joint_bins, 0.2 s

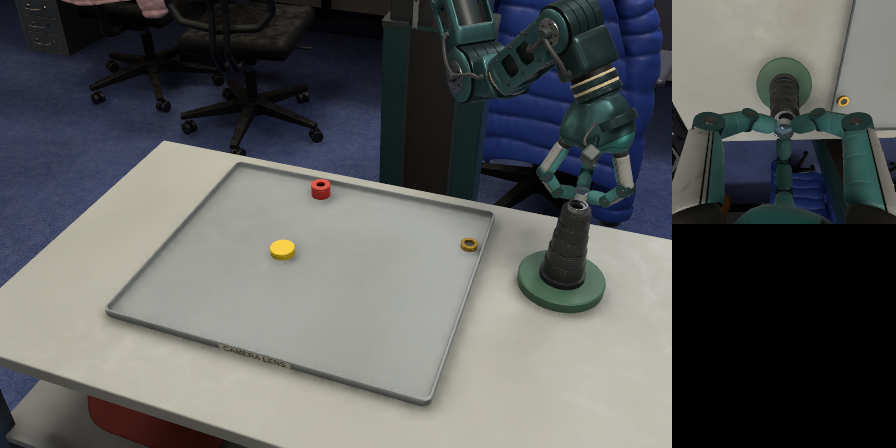R joints -39 38 97 12 -96 167, 465 338 166, 0 -1 -100, -53 -84 1, 18, tips 0 -18 136, 16 9 136, -14 8 136. Torso joints 733. Base. Camera 1368 308 755, -75 -28 -60, -34 94 -1

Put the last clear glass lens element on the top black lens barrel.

128 123 128 128 133 127 6 128 128 128 128 128 128 128 128 128 128 128 128 128
